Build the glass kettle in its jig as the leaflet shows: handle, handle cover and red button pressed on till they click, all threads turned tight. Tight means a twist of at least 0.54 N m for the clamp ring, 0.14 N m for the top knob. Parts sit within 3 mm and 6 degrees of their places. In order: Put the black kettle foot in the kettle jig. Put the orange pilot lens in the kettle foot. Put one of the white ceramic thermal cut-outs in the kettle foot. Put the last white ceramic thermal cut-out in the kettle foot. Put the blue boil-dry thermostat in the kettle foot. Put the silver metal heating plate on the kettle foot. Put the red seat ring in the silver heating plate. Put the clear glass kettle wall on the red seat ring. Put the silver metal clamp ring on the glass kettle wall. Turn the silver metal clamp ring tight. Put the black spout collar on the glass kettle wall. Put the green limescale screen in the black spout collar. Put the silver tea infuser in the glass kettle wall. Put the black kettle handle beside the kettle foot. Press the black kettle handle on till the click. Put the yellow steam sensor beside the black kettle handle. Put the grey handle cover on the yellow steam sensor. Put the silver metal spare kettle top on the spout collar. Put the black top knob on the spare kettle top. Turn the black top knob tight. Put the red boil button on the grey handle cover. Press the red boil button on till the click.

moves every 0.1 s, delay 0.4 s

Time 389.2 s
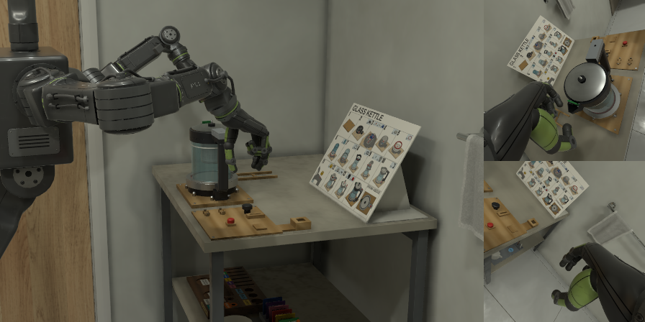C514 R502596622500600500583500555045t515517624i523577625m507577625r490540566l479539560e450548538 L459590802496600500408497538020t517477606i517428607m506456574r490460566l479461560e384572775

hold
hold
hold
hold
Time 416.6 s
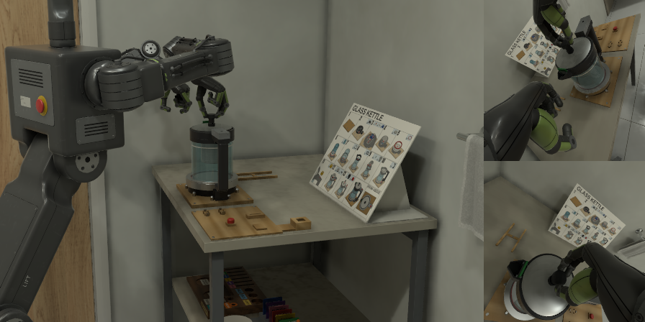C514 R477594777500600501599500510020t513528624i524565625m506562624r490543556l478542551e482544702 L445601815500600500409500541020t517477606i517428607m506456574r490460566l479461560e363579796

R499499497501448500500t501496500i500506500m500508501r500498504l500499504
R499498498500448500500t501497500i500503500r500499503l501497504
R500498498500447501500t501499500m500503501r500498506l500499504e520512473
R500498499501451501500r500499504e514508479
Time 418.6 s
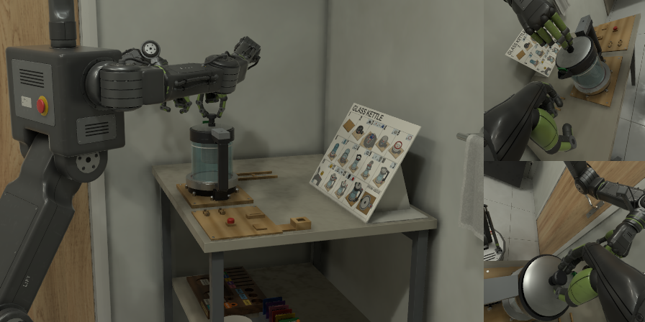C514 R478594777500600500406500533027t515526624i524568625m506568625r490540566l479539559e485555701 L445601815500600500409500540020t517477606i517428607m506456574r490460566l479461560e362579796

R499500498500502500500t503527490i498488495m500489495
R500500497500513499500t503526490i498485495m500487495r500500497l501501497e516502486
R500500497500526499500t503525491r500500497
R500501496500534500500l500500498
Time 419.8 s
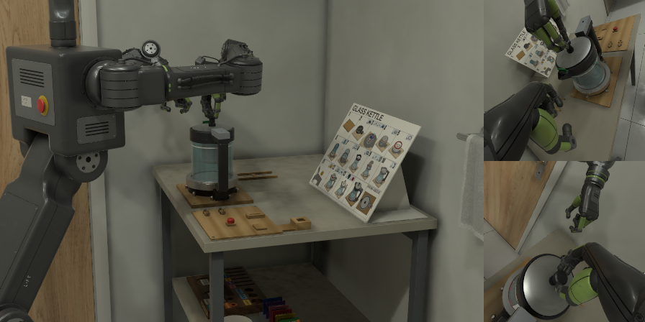C514 R478594777500600501457500590021t514529624i524566625m507566624r490540559l479540554e500553682 L445601815500600500409500541020t517477606i517428607m506456574r490460566l479461560e362579796

R499505498498549500500e485498524
R499505498498552500500e478492531
R500505499498554500500r500502499
R500505499498553499500e467496538
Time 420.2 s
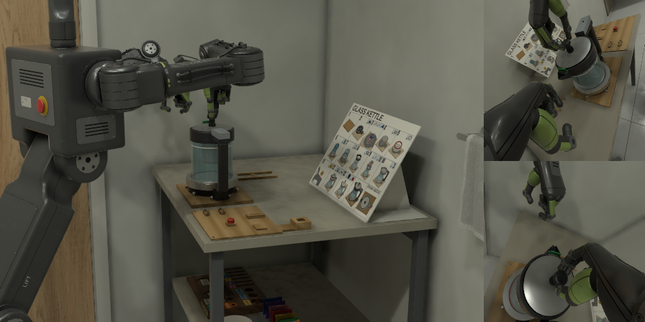C514 R478594777500600501517499598021t514529624i524566625m507566624r491541557l478541552e501548680 L445601815500600500409500541020t517477606i517428607m506456574r490460566l479461560e362579796

R500506499498553499500e462497539
R500505498499540500500
R500505498499519500500
hold
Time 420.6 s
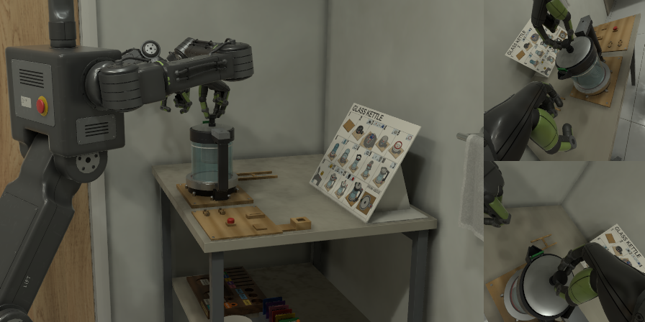C514 R478594777499600501579500561021t515529624i524566625m507565624r490542556l478542551e493546692 L445601815500600500409500541020t517477606i517428607m506456574r490460566l479461560e362580796

hold
Rt505526490i498488496m499489496
R500503498t502513497i499494499m499495499
R500500498499497500500t499500500i500501500m501500500
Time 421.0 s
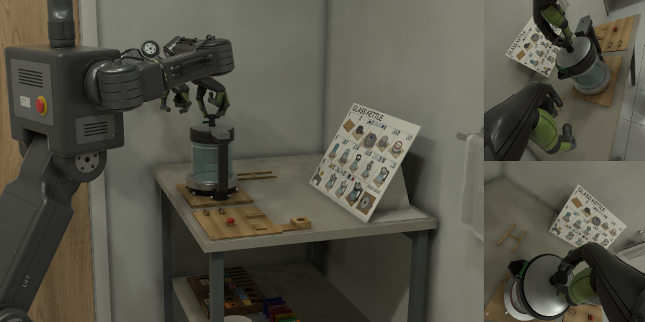C514 R477594777500600501599500511021t515529624i524565625m507565624r490543556l478542551e482544702 L445601815500600500409500541020t517477606i517428607m506456574r490460566l479461560e363579796

R500500498499479500500t500497500i500502500m501502500
R500500498500459500500t500496500i500504500m501504500
R501500497500449501500t500497500i500504500m500504500e532501467
R500498497501447501500
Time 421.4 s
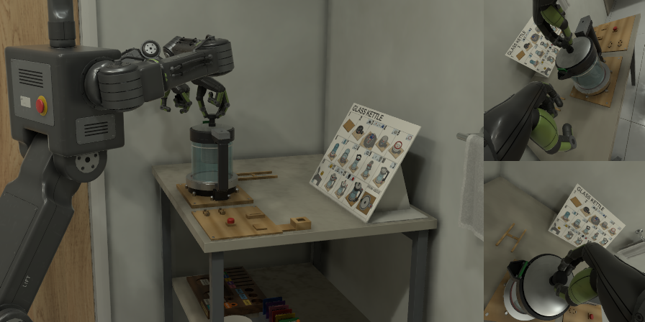C514 R477594777500600501599500510022t515528624i524566625m506565624r490543556l478542551e482544702 L445601815500600500409500541020t517477606i517428607m506456574r490460566l479461560e363579796

R500497497501447500500t500498500i500501500r500498504l501498502
R499498498501448500500m500501500r500499503l501498503e520510472
R500499499501451500500r500497504l501498506
R501498499501454500500r500498503e509510486
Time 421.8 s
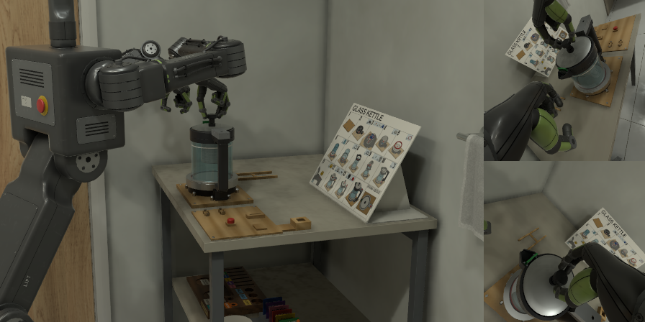C514 R478594777500600500583501556029t515524624i524569625m507569625r490543556l478542551e491544693 L445601815500600500409500541020t517477606i517428607m506456574r490460566l479461560e362579796

R501498499501456500500r500498503
R501497500502458501500r500500502l500500502
R501499499501458501500r500500502
R500499499501456500500i500501500r500500502l500500502e489512520
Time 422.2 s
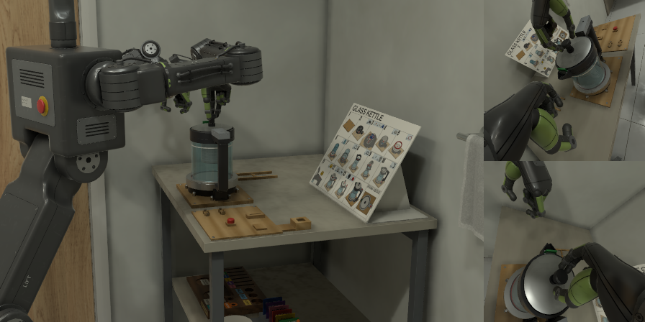C514 R478594776500600499522501597033t515523624i524571625m507570625r490541559l479540554e500548681 L445601815500600500409500540020t517477606i517428607m506456574r490460566l479461560e362580796

R500499499501455500500r500500502
R500498499501457500500r500500502
R499499499501461500500
R500500499501464499500t500504500i500496500m500496500r500500502
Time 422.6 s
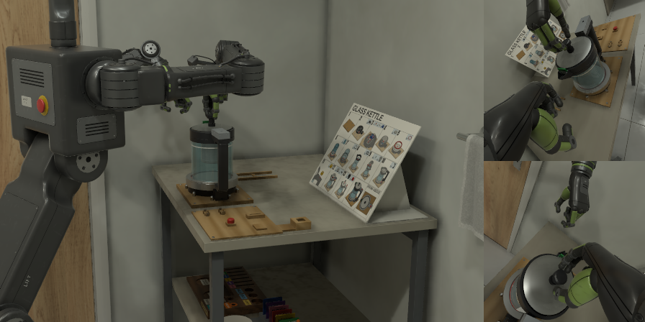C514 R478594777500600500460500592033t515523624i524571625m507571625r490540563l479539558e500554682 L445601815500600500409500540020t517477606i517428607m506456574r490460566l479461560e362579796

R500499498501477499500t500501500i500499500m499500500
Rt501510498i499495499m499496499r500501499l500500499
Rt500504500i500495500m500496500r500501500l500499500
Ri500496501m500497501
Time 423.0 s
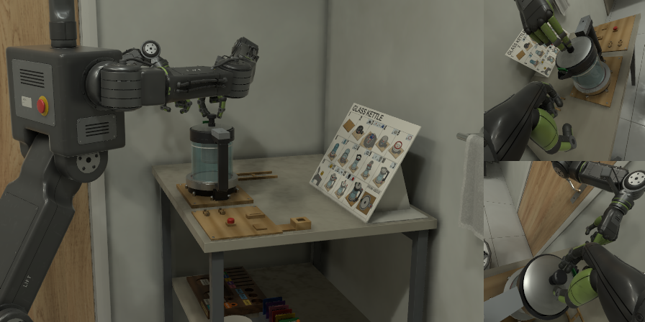C514 R478594777499600500414499551033t515523624i524572625m507571625r490540565l479539559e491556695 L445601815500600500409500540020t517477606i517428607m506456574r490460566l479461560e362579796

R500499497500500500500t500497501i500501500m500502501l500500501
Rt501510498i499497499m500498499r500500499l501501499
Rt502521494i499491497m500492497r500500497l501501497
R500500498500502500500t503527490i498487496m500488495
